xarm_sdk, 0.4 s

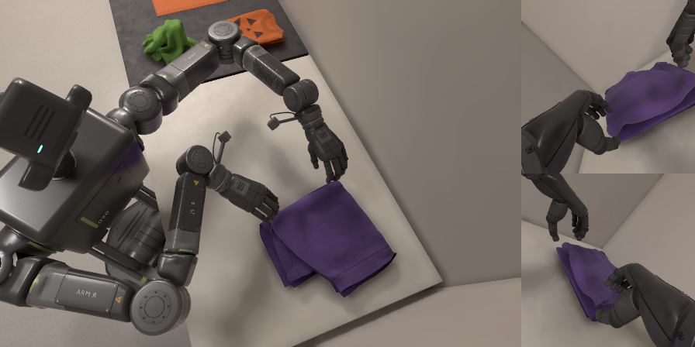R 436 186 915, 35 3 -94, 93 9 35, 48, tips 15 15 125, 21 78 126, 4 79 126, -13 79 122, -28 81 110. L 541 355 915, 30 -18 -94, -80 48 -35, 49, tips 14 -15 125, 21 -79 126, 4 -79 125, -13 -79 121, -28 -82 110. Base. Camera 542 -56 1682, -18 38 -91, 89 46 2
right.set_servo_cartesian([435.8, 186.4, 915.5, 159.3, 0.1, 95.2])
right.set_gripper_position(426)
right.move_thumb(14.8, 15.4, 124.8)
right.move_index(20.8, 78.4, 125.6)
right.move_middle(3.9, 78.6, 125.5)
right.move_ring(-12.7, 78.9, 121.8)
right.move_little(-27.5, 81.5, 109.7)
left.set_servo_cartesian([541.1, 354.8, 914.8, -159.4, 0.2, -120.8])
left.set_gripper_position(430)
left.move_thumb(14.5, -15.2, 124.7)
left.move_index(21.3, -78.7, 125.7)
left.move_middle(4.0, -78.8, 125.3)
left.move_ring(-12.9, -79.1, 121.5)
left.move_little(-27.8, -81.5, 109.6)
base.move(0.0, 0.0, 0.0)

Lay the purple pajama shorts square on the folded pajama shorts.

right.set_servo_cartesian([416.1, 173.8, 940.2, 164.2, 0.2, 98.3])
right.set_gripper_position(620)
right.move_thumb(14.8, 4.4, 124.8)
right.move_index(20.8, 89.4, 125.6)
right.move_middle(3.9, 89.6, 125.5)
right.move_ring(-12.7, 89.9, 121.8)
right.move_little(-27.7, 92.0, 107.9)
left.set_servo_cartesian([498.1, 366.3, 941.4, -163.8, 0.0, -117.6])
left.set_gripper_position(619)
left.move_thumb(14.5, -4.7, 124.7)
left.move_index(21.3, -89.7, 125.7)
left.move_middle(4.0, -89.8, 125.3)
left.move_ring(-12.9, -90.1, 121.5)
left.move_little(-27.8, -91.0, 108.6)
